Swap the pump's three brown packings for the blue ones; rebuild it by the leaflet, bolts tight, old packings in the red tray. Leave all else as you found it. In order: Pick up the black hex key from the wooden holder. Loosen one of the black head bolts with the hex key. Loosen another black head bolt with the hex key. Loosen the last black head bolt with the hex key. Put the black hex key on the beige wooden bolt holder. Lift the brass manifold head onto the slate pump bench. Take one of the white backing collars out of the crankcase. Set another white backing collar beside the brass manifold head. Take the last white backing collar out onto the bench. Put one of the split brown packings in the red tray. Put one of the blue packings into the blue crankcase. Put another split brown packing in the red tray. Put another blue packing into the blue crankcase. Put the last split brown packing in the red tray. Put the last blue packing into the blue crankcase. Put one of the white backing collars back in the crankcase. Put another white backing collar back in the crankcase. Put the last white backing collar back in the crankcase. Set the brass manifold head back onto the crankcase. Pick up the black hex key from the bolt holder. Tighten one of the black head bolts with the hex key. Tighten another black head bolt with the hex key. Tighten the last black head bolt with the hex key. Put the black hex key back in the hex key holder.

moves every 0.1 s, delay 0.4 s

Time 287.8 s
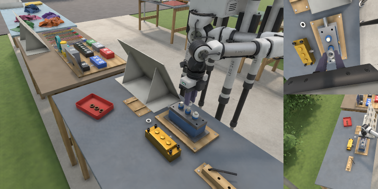C536 R550627407499600500581501558024e639568425

hold
R500505500
R500510500
R500512500
R500511500
R500512500
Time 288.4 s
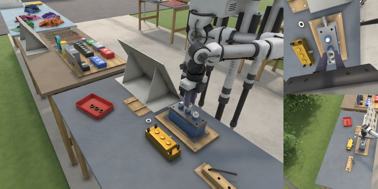C536 R550628407500600500581500558024e639569425

R500513500
hold
R500503500
hold
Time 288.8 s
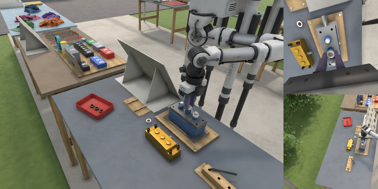C536 R550632407500600500581500558024e639571425

hold
R500500500
hold
hold
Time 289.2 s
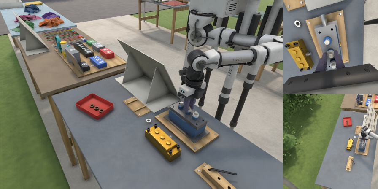C536 R550635407500600500581500558024e639572424

hold
R500500500500500500514
hold
hold
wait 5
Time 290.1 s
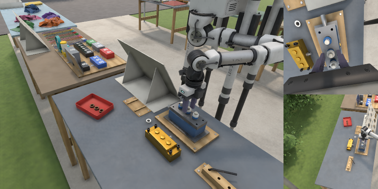C536 R550635407500600500581500558038e639572424

R500493500
R499486499
R495480494
R488481490
R476487489
R463495492
R451505498
R444514504
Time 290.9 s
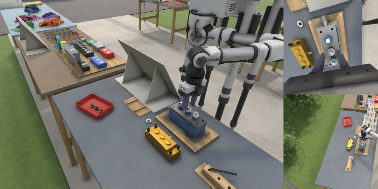C536 R550631406500600500581500558038e638570424

R444522510
R447527514
R453533518
R461537521
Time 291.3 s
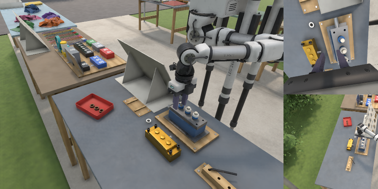C536 R536628403500600500581500558038e626568413

R475536521e470523489
R487532518
R495524511
R499517505
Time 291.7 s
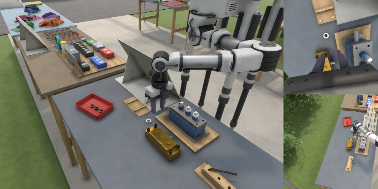C536 R515639408500600500581500558038e604572401

R501509501
hold
R500500500
hold
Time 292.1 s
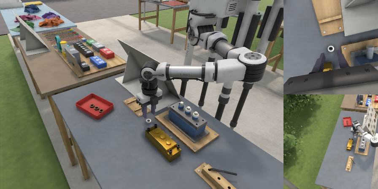C536 R507652415500600500581500558038e595580398

hold
R500507500
R500515500
R500519500
R500516500
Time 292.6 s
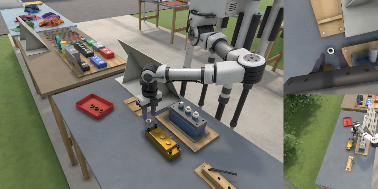C536 R507654415500600500581500558038e595581398

R500510500
hold
hold
R500500500500500500480
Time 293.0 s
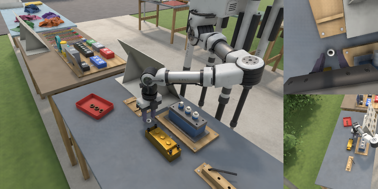C536 R507659415500600500581500558038e594583398

hold
hold
hold
hold
hold
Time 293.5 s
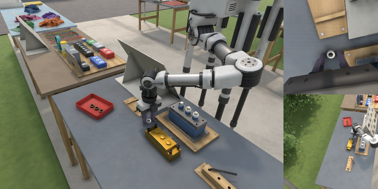C536 R507661415500600500581500558038e594584398

R500500500500500500493
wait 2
R500492498
R501484494
R503473484
R507465475
R515458469
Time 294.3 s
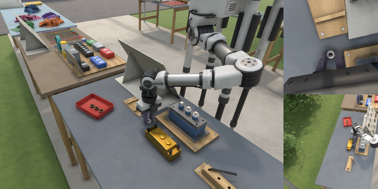C536 R507661415500600500581500558024e594584398

R524455470e530478510
R535456475e537480515
R543459483e543481520
R549465494
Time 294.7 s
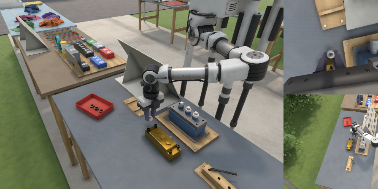C536 R509649408500600500581500558024e597578399

R550471505
R546481518
R539490528
R527499534
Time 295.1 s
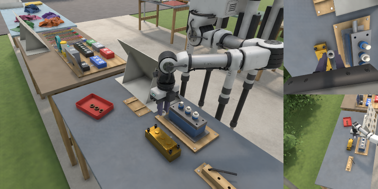C536 R524632399499600500581501558024e612570405

R516504534
R506508524
R502510512
R500508504
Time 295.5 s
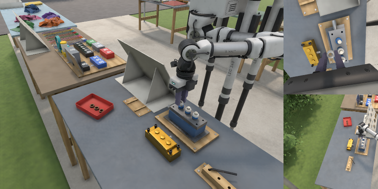C536 R542625407499600499581501558024e630565417

hold
hold
hold
hold
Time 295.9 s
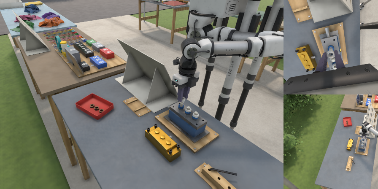C536 R544628415500600500581500558024e634566421

R499505500
R499510500
R500512500
R500511500
R500512499
R500513500
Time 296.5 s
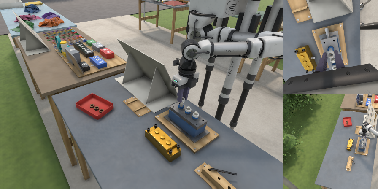C536 R544629415500600500581500558024e634566421

R500508500
R500503500
hold
hold
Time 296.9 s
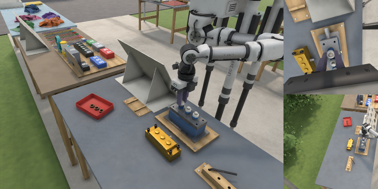C536 R544634415500600500581500558024e634569420

R500501500500500500514
hold
hold
hold
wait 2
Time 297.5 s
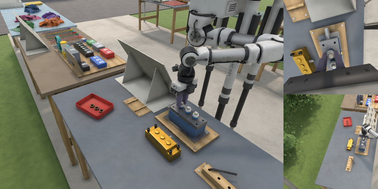C536 R544636415500600500581500558024e634570420

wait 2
R500491499
R500482499500500500537
R497478496
R494481490
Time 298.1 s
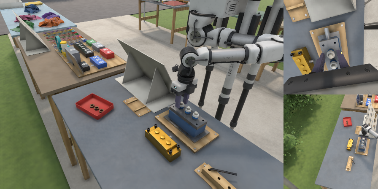C536 R544636415500600500581500558038e634570420

R485487478
R477494465
R470503455
R467509449
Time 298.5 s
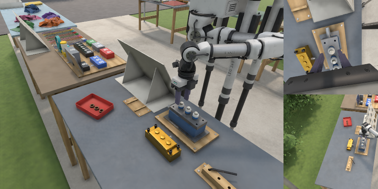C536 R543629414500600500581500558052e634567420

R466515449
R468518451e464515478
R474520461
R482519472
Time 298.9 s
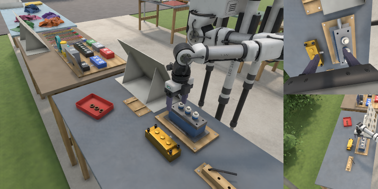C536 R534628399500600500581500558075e625566413

R490517486
R497515494
R500510499
hold
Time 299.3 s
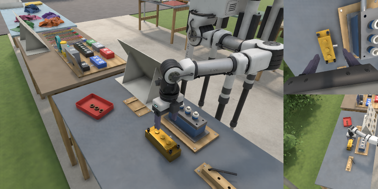C536 R522635382500600501581499558075e611571404

hold
hold
hold
R500508500
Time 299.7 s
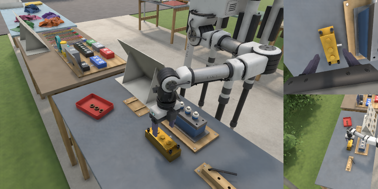C536 R521640379500600500581500558075e607574403

R499517500
R499524500
R499525500
R500524500
R500519500500499500500
R500511500
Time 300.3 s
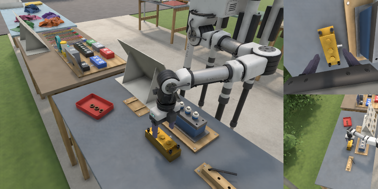C536 R521643379500600500581500558075e607575403

R499504500500500500500
hold
R500500500500500500460
R501500500500500500460
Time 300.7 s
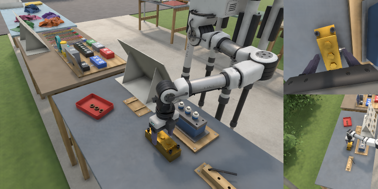C536 R521652379500600500581500559075e607580402

R501500500500500500460
R500500500
R500500500500500500460
R500500500500500500460
R500500500500500500490
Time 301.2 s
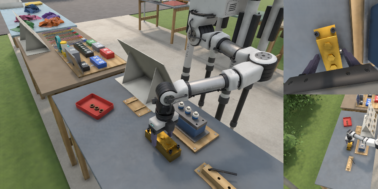C536 R521653379500600500581500559075e606580402

R500500500500500500490
R500500500500500500490
hold
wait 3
R500494500
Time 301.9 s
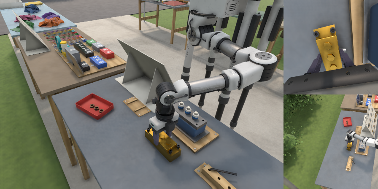C536 R521653379500600500581500559056e606580402

R500488500
R500480500
R502472502
R506460506
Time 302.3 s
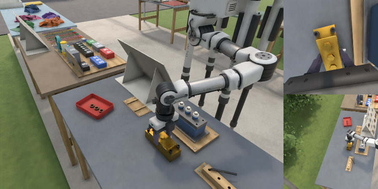C536 R521653379500600500581500559056e606580402

R511456510
R517454516
R523456521e526483514
R527458524e529484517
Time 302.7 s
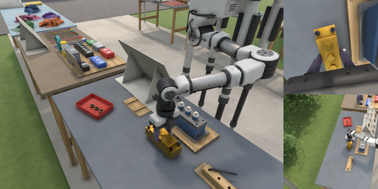C536 R521647380500600500581500559056e607578402

R529461526e531483520
R531464528e530483522
R532467529e531484525
R532472529e532487527
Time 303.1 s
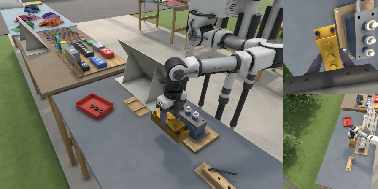C536 R528631386500600500581500559056e615570406

R530479528e530491527
R525488523e524496523
R519497517e517501517
R511504509e511504510
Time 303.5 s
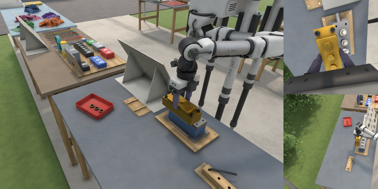C536 R541619398500600500581500559056e627564415

R504506504e504505503
R501503501e500502500
Re499498500
hold
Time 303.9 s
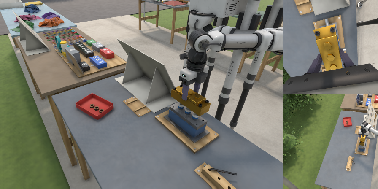C536 R550617406500600500581500559056e637563424

hold
hold
hold
R500496501
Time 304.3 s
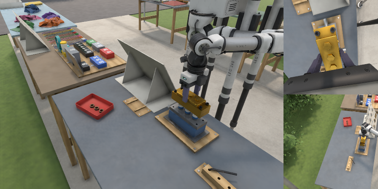C536 R550620407500600500581500559056e638564425

R500498501
R500500501
R500500501
R500500501
R500500501
R501501501
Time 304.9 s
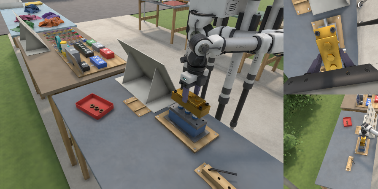C536 R550621407500600500581500559056e638565425

R501501501
R501500500
R500500500
R500500500
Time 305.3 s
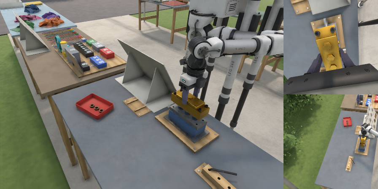C536 R550624407500600500581500559056e638566425

R500500501
R501500501
R501500501
R500501500
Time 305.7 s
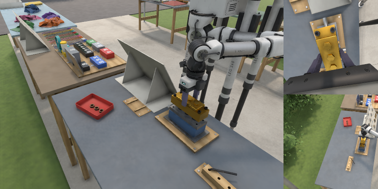C536 R550626407500600500581500559056e639567425

R500500500
R500500501
R501500501
R500501501
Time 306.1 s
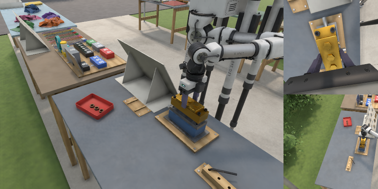C536 R550629407500600500581500559056e639568425

R500500500
R500500500
R501500500
R501501501
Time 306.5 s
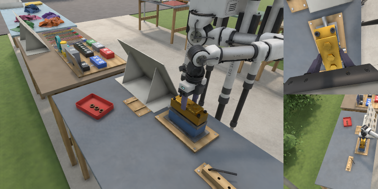C536 R550631407500600500581500559056e639569425

R500494500
hold
R500495500
hold
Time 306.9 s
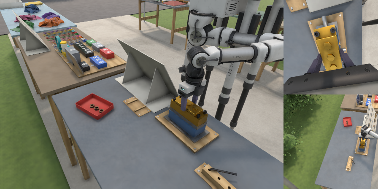C536 R550632407500600500581500559056e638570424

hold
hold
R501496501
R501502501500500500519
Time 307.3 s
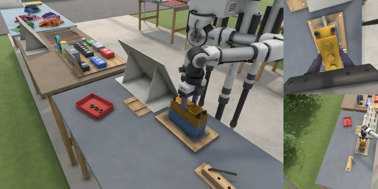C536 R550632407500600500581500559056e638570424

R501503501
hold
hold
R500501500
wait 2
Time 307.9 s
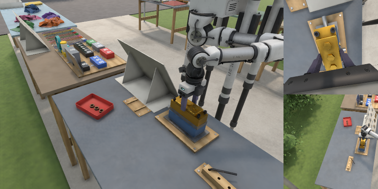C536 R550632407500600500581500559056e638570424

hold
R500493500
R500484501
R501475501
R501471500
R500474500
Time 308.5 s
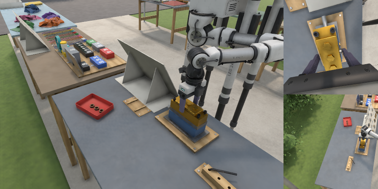C536 R550633407500600500581500559075e638570424

R500481500
R500490500
hold
hold
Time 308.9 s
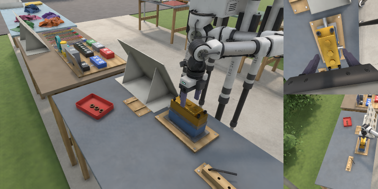C536 R550624407500600500581500559075e639566425

hold
B500501500
B499504500
B498508500
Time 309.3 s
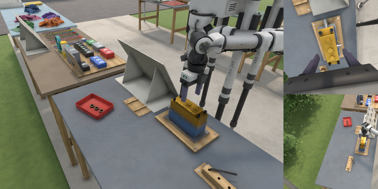C536 R550619407500600500581500559075e639563426

B497513500
B497518500
B496523500
B495526500
B493530500
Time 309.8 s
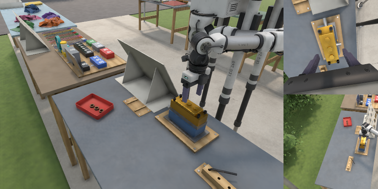C536 R552619406500600500581500559075e640563425

B493533500
B492537500
B492540500
B492542499
